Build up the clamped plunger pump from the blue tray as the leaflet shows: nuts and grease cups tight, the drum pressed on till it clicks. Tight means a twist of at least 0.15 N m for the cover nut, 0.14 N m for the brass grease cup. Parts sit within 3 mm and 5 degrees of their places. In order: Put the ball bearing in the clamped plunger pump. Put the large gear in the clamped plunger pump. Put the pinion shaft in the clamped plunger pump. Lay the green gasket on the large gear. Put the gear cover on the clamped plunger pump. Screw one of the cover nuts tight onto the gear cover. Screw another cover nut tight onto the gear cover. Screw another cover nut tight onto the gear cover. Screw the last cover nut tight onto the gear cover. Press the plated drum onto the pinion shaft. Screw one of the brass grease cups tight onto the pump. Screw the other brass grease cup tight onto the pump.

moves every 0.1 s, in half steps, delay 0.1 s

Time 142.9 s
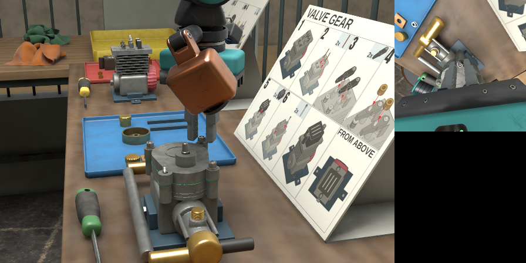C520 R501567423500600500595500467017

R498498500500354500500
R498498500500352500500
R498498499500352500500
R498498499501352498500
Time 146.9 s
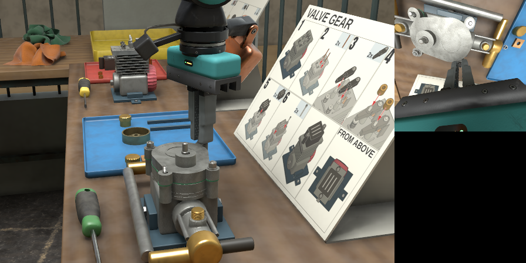C520 R501567423500600500447500585009

R498498499500646500500
R498498500500646500500
R498498500500648500500
R498498500500648498500
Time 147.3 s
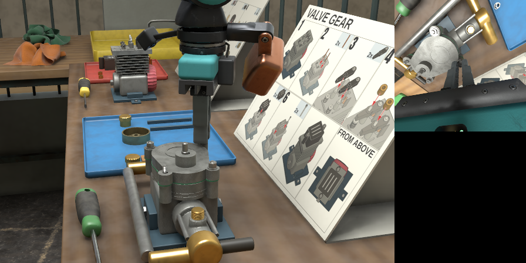C520 R501567423500600500526500597009

R498498501498648501500
R497498499498646501500
R497498500499646501500
R497498501500646500500
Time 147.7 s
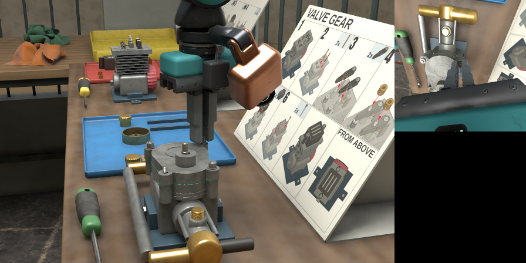C520 R501567423500600500589500546009

R498498499500648500500
R498498500500648500500
R498498500500640500500
R498498501500600500500
